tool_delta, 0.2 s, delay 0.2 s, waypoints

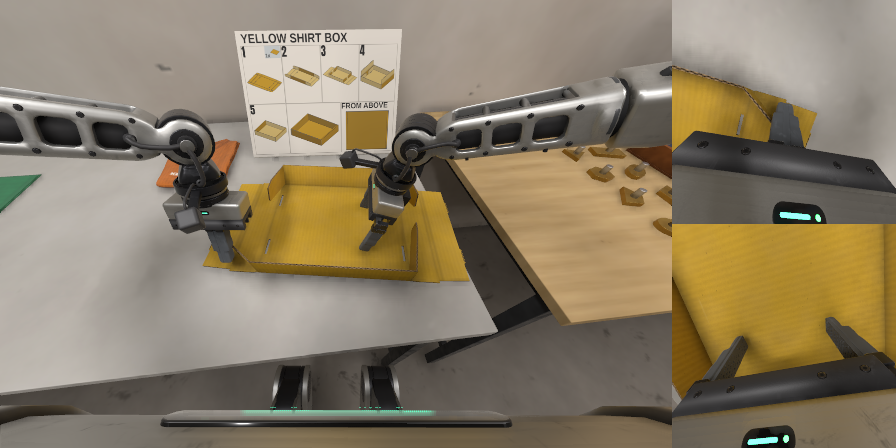R 65 384 309, -26 97 2, 8 0 100, 110. L -203 359 214, -3 96 -28, -100 -4 -2, 0. Base. Head 0 52. Camera 401, 0 78 62, 100 0 0

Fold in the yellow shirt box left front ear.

R498500506500500500501 L485479488501493500500 B500500500 E500500
